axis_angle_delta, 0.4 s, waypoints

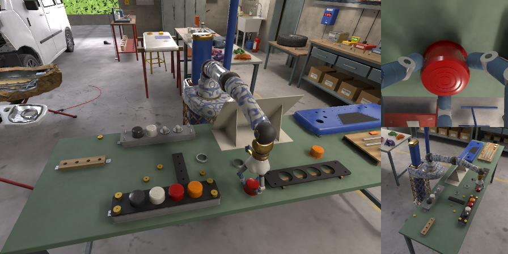R 725 8 35, 4 -1 -100, 49 87 1, 55, tips 0 -35 147, 32 18 147, -30 18 147. Base. Camera 1221 -364 700, -81 17 -57, 20 98 1

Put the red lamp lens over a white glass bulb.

position: 0.0 0.0 0.0; gripper: 3.6; thumb: 0.0 1.2 -0.3; index: -1.4 -0.8 -0.4; middle: 1.4 -0.9 -0.5
base: 0.0 0.0 0.0
